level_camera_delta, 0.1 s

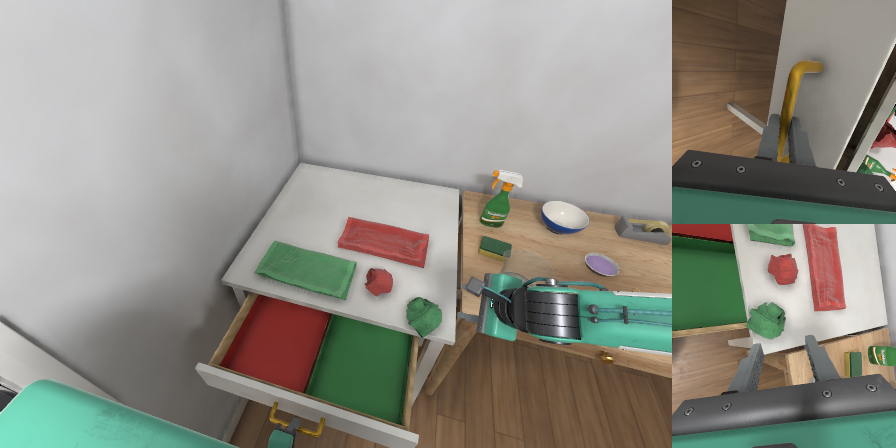R 278 588 368, -22 78 58, 24 -54 81, 50. L -104 912 212, 22 66 72, 18 -75 63, 12. Base. Head 16 44. Camera 1586, 0 70 72, 100 0 0

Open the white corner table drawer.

R500499499 L496500486499500500488 B500500500 E501500
